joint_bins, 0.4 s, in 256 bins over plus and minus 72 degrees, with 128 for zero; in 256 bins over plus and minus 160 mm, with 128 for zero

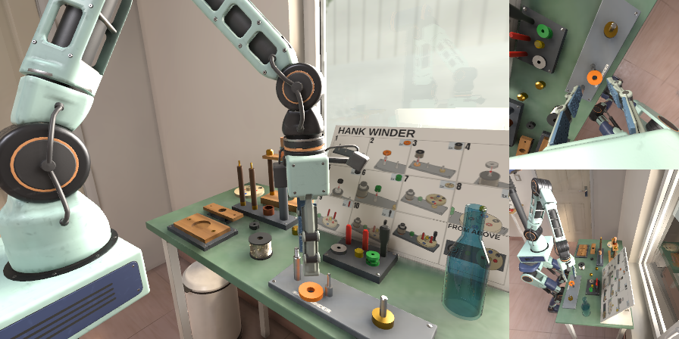R joints 5 25 -45 124 27 40 -15, 311 -269 878, 1 -1 -100, -81 -59 0, 60. Torso joints 312. Base. Camera -71 -485 1157, 73 62 -27, 63 -77 -8

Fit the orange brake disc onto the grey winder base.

132 137 131 129 140 123 140 111 128 128 128 128
